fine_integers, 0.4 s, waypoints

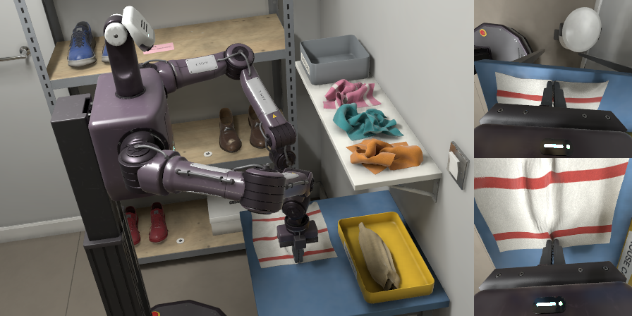R 452 -153 14, 0 0 -100, 100 0 0, 2. L 457 77 14, 0 0 -100, 100 0 0, 2. Base. Camera 240 -1318 1207, 4 82 -57, 99 -12 -9
45178,-15333,1386,-22172,-22206,-45,220,45745,7721,1356,22126,22235,12,218,0,0,0

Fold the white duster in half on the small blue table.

45120,-15396,3526,-22207,-22242,59,0,45510,7766,3419,22222,22331,2,0,0,-6,3
